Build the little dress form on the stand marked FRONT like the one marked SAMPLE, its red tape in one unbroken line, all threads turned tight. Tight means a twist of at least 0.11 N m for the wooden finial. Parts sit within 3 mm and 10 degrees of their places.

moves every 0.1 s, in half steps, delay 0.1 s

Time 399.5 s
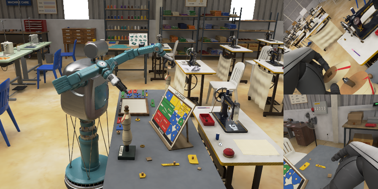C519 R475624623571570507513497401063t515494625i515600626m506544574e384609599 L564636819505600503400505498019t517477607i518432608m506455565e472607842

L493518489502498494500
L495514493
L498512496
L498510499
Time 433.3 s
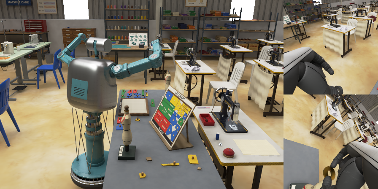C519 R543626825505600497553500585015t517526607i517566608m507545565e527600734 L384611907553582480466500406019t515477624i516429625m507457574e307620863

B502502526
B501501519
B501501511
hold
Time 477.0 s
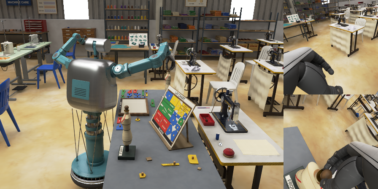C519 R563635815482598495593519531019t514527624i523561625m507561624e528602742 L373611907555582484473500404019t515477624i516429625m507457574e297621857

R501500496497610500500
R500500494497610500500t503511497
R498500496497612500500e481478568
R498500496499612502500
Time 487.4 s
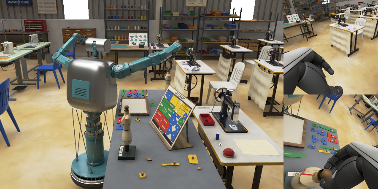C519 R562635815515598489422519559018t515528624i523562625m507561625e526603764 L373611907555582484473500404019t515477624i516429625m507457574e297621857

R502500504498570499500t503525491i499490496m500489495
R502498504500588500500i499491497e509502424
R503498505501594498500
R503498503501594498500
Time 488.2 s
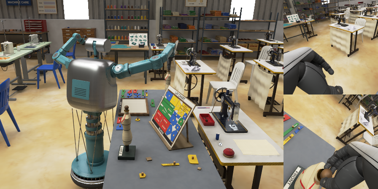C519 R563635815495598481522519596017t515529624i524561624m507560624e529605742 L373611907555582484473500404019t515477624i516429625m507457574e297621857

R504498501501592498500
R504498501500586500500
R504498501498570499500
R503498503498548499500
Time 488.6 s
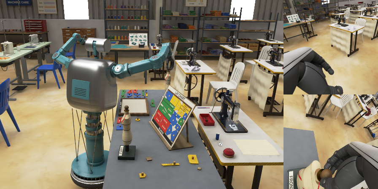C519 R563635815485598488576519562017t515529624i524561624m507560624e528604740 L373611907555582484473500404019t515477624i516429625m507457574e297621857

hold
R502498501500506500500
hold
hold
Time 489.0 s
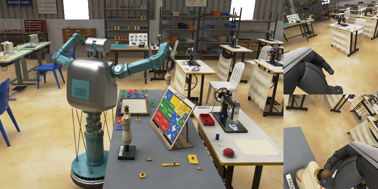C519 R563635815483598492587519545017t515529624i524561624m507560624e528603741 L373611907555582484473500404019t515477624i516429625m507457574e297621857

R503498503
R503498503498504499500
R503498503498516499500
R503498503500524500500
R503498503500528500500
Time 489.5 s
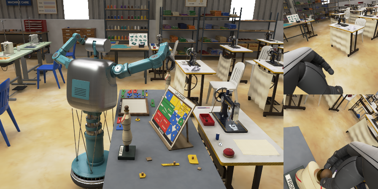C519 R563635815483598492590519540017t515529624i524561624m507560624e528603741 L373611907555582484473500404019t515477624i516429625m507457574e297621857

R503498500500528500500
R503498500498528499500
R504498501498528499500
R504498501500530500500
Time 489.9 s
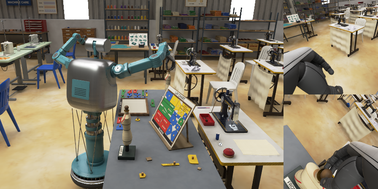C519 R563636815482598496596519521017t515529624i524561624m507560624e528602743 L373611907555582484473500404019t515477624i516429625m507457574e297621857

R503498500500530500500
R503498500500528500500
R504498501498528499500
R503498500497528500500
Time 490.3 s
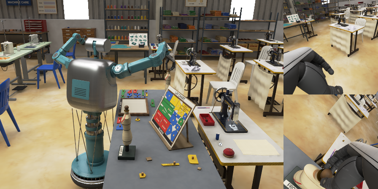C519 R563636815481598501598519501017t515529624i524561624m507560624e528601745 L373611907555582484473500404019t515477624i516429625m507457574e297621857

R503498500499530502500e494486519
R503498500500530500500
R503498500500528500500
R503498500500528500500
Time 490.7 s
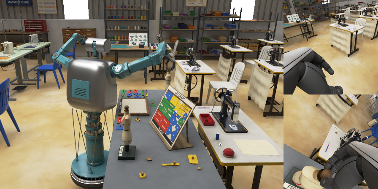C519 R563635814481598504596519480017t515529624i524561624m507560624e527599749 L373611907555582484473500404019t515477624i516429625m507457574e297621857

R503498500498528499500
R503498500498530499500
R503498500500530500500t505525491
R501498498500528500500
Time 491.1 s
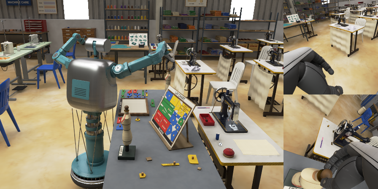C519 R563635814483598508590519461017t514529624i524561624m507561624e526598752 L373611907555582484473500404019t515477624i516429625m507457574e297621857

R501498498499528502500
R501498498499530502500
R501498498500528500500e493488518
R503498500500520500500
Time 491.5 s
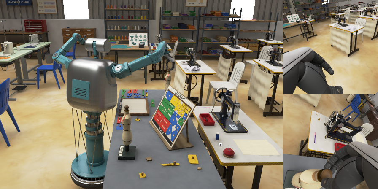C519 R563636814484598511580519443017t513529624i524561624m507561624e526597756 L373611907555582484473500404019t515477624i516429625m507457574e297621857

R503498500500514500500t508525491m498488495
R504498498500510500500
R503498497499510502500
R501498498499510502500
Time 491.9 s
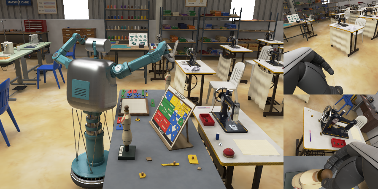C519 R563636814486598513573519435016t512530624i524561624m506560624e525596757 L373611907555582484473500404019t515477624i516429625m507457574e297621857

R501498498500510500500t510525491
R503498500500510500500
R503498500499510502500
R501498498499512502500
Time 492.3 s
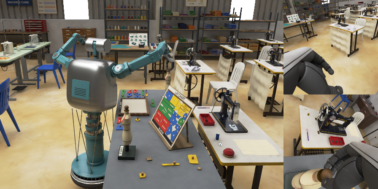C519 R563635814487598514569519430016t512530624i524561624m505560624e525596759 L373611907555582484473500404019t515477624i516429625m507457574e297621857

R501498498500512500500
R502500501500496500500
hold
R503500500
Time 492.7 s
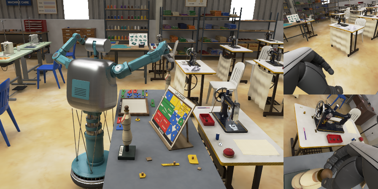C519 R563636814488598514566519427016t512530624i524561624m505560624e525596759 L373611907555582484473500404019t515477624i516429625m507457574e297621857

Rt510525491i498490497
hold
R503500500500506500500
R503500500500516500500
R502500501499524502500
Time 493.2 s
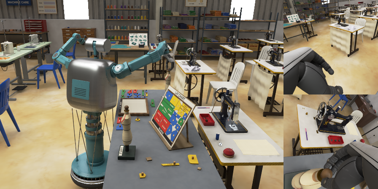C519 R562636814488598515567519428016t513530624i524562625m505560624e525596759 L373611907555582484473500404019t515477624i516429625m507457574e297621857

R502500501499528502500
R503500500499526502500t511525491
R503500500500516500500
hold
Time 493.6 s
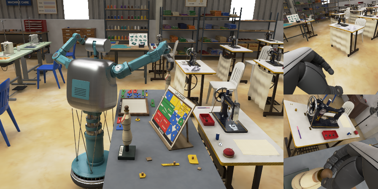C519 R562636814490598516553519417016t513530624i524561625m505560624e524596763 L373611907555582484473500404019t515477624i516429625m507457574e297621857

hold
R502500501500500500500
hold
hold
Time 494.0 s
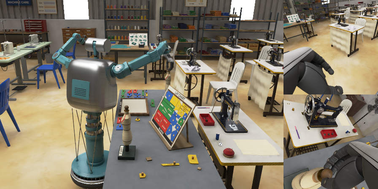C519 R562636814491598516552519417016t513530624i524561625m505560624e524596763 L373611907555582484473500404019t515477624i516429625m507457574e297621857

Rt512525490i497489496
hold
Rt507513497i499494499m500494498
R503500500500498503500t499500500i501500500m500499500
R503500500500496503500t500499500i501501500m500501500
R503500500499494502500t500499500i500502500m500502500
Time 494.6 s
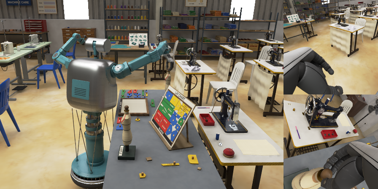C519 R562635814490598516553519417018t512528624i525562625m505561625e524596762 L373611907555582484473500404019t515477624i516429625m507457574e297621857

Rt501499500i500502500m500502500
Rt501498500i500503500m500503500
Rt502493500i500508500m500510500
Rt503493499m501510500
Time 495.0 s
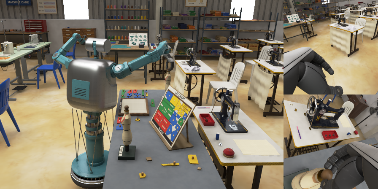C519 R563635814490598516555519418024t512526624i525565625m505564625e524596762 L373611907555582484473500404019t515477624i516429625m507457574e297621857

Rt502496500i499505500m501506500
hold
R500496500
R500484500
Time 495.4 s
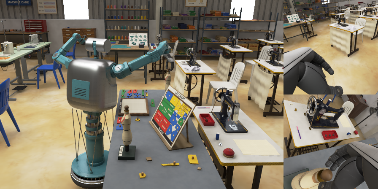C519 R563635814490598516555519418036t515521624i524572625m506572625e524596762 L373611907555582484473500404019t515477624i516429625m507457574e297621857

R494468500502496501500
R487454500502494501500i500501500e484468500
R476456501500486500500e484462491
R463468500498472499500e492474475
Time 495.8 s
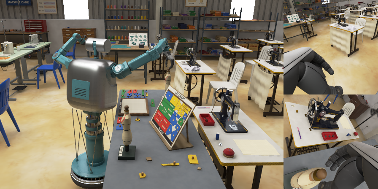C519 R561628814489598516557520420036t515521624i524572625m506572625e523593763 L373611907555582484473500404019t515477624i516429625m507457574e297621857

R453484500499460502500
R446490499499452502500
R442490498500446500500
R439486498500444500500
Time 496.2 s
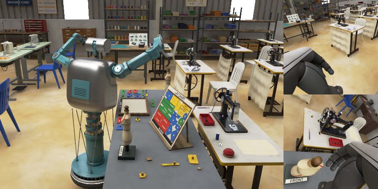C519 R550624814485598511579519441037t515521624i524573625m506572625e522589756 L373611907555582484473500404019t515477624i516429625m507457574e297621857

R439484498500444503500
R439482498500446503500e499496467
R439484495500446503500e499498467
R436484492500446500500e499500470
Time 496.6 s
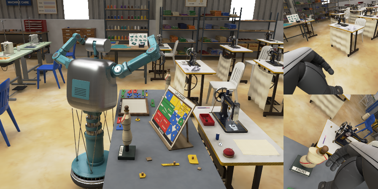C519 R537621813482598504596519478037t515521624i524573625m506572625e523589748 L373611907555582484473500404019t515477624i516429625m507457574e297621857

R436486492502450501500
R438488492502456501500
R450492491500466503500
R465496494499478502500
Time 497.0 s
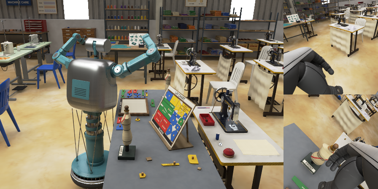C519 R524618811481598498597519512037t515521624i524573625m506572625e523590742 L373611907555582484473500404019t515477624i516429625m507457574e297621857

R481498497499490502500
R493500499
R497500500
R500500500502500501500
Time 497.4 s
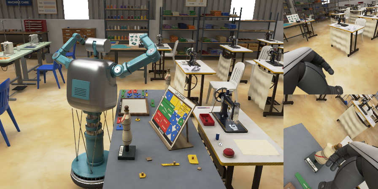C519 R520618811481598496596519519037t515521624i524573625m506572625e523590741 L373611907555582484473500404019t515477624i516429625m507457574e297621857

hold
hold
hold
hold
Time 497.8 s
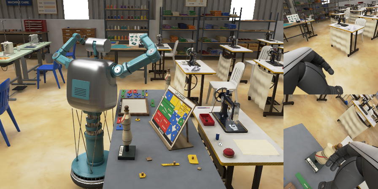C519 R520618811481598497596520519037t515521624i524573625m506572625e523590741 L373611907555582484473500404019t515477624i516429625m507457574e297621857

hold
hold
hold
hold
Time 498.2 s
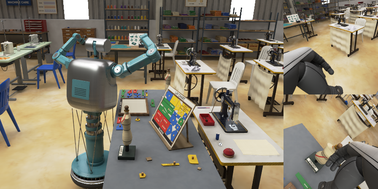C519 R520618811481598497596520519037t515521624i524573625m506572625e523590741 L373611907555582484473500404019t515477624i516429625m507457574e297621857

hold
hold
hold
hold
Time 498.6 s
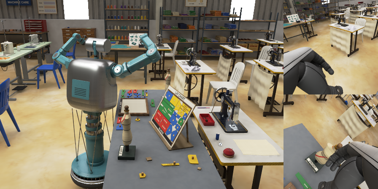C519 R520618811481598497596520519037t515521624i524573625m506572625e523590741 L373611907555582484473500404019t515477624i516429625m507457574e297621857

done
